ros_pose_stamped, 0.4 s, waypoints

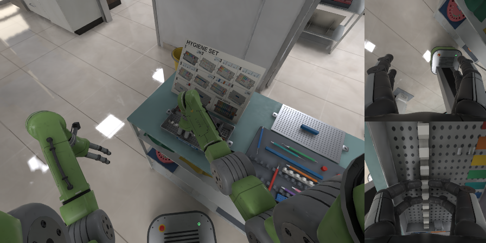R 527 -78 871, 2 -1 -100, 79 -62 2, 10, tips 18 -13 129, 18 13 130, -18 13 130, -18 -13 130. L 382 335 987, 0 0 -100, 0 -100 0, 126, tips 18 74 147, 18 -74 147, -18 -74 147, -18 74 147. Base. Head -6 57. Camera 103 -6 1641, 54 -5 -84, -10 -100 0
right_pose: {position: {x: 0.5265, y: -0.0782, z: 0.8714}, orientation: {x: 0.899, y: 0.438, z: 0.004, w: 0.010}}
right_gripper: {position: 0.0097}
right_thumb: {thumb_x: 0.0184, thumb_y: -0.0128, thumb_z: 0.1295}
right_index: {index_x: 0.0184, index_y: 0.0129, index_z: 0.1303}
right_middle: {middle_x: -0.0184, middle_y: 0.0129, middle_z: 0.1303}
right_ring: {ring_x: -0.0184, ring_y: -0.0127, ring_z: 0.1297}
left_pose: {position: {x: 0.3817, y: 0.3353, z: 0.9871}, orientation: {x: -1.000, y: 0.000, z: 0.001, w: 0.000}}
left_gripper: {position: 0.1261}
left_thumb: {thumb_x: 0.0184, thumb_y: 0.0740, thumb_z: 0.1466}
left_index: {index_x: 0.0184, index_y: -0.0741, index_z: 0.1465}
left_middle: {middle_x: -0.0184, middle_y: -0.0741, middle_z: 0.1465}
left_ring: {ring_x: -0.0184, ring_y: 0.0741, ring_z: 0.1465}
base: {forward: 0.0000, left: 0.0000, turn_left: 0.000}
head: {pan: -0.099, tilt: 1.000}

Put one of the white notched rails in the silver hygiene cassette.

right_pose: {position: {x: 0.5256, y: -0.0784, z: 0.8703}, orientation: {x: 0.899, y: 0.438, z: 0.004, w: 0.010}}
right_gripper: {position: 0.0176}
right_thumb: {thumb_x: 0.0184, thumb_y: -0.0174, thumb_z: 0.1295}
right_index: {index_x: 0.0184, index_y: 0.0174, index_z: 0.1304}
right_middle: {middle_x: -0.0184, middle_y: 0.0174, middle_z: 0.1304}
right_ring: {ring_x: -0.0184, ring_y: -0.0179, ring_z: 0.1298}
left_pose: {position: {x: 0.3817, y: 0.3353, z: 0.9872}, orientation: {x: -1.000, y: 0.000, z: 0.000, w: 0.000}}
